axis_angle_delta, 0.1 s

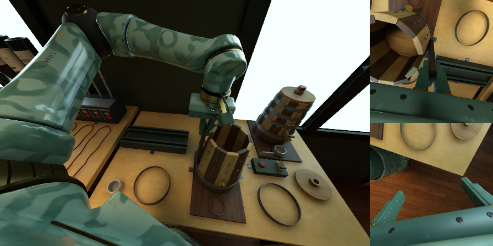R 373 -358 289, 1 0 -100, 81 -59 1, 110. L 403 110 296, -2 5 -100, -38 92 6, 10. Base. Head 29 45. Camera 146 39 593, 62 34 -71, 49 -87 0

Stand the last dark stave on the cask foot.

right position: 0.0 0.0 0.0
left position: 0.3 -0.9 -1.0; rotation: 0.66 0.76 -0.02 1.5; gripper: 0.0
base: 0.0 0.0 0.0
